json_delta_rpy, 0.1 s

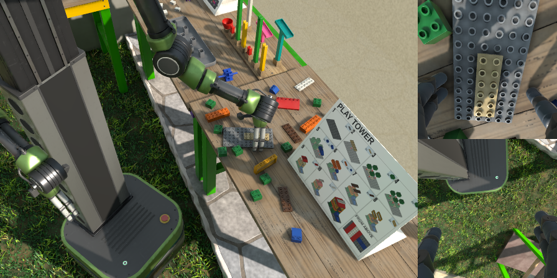R 72 -222 846, 0 0 -100, 100 0 0, 126, tips 0 -75 146, 12 74 147, -12 74 147. L 414 444 779, 0 0 -100, -56 83 0, 111, tips 0 65 146, 12 -64 147, -12 -64 147. Base. Camera 823 -417 1942, -37 50 -79, 80 60 0

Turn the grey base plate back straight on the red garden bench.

{"left": {"grip": 0.89}}
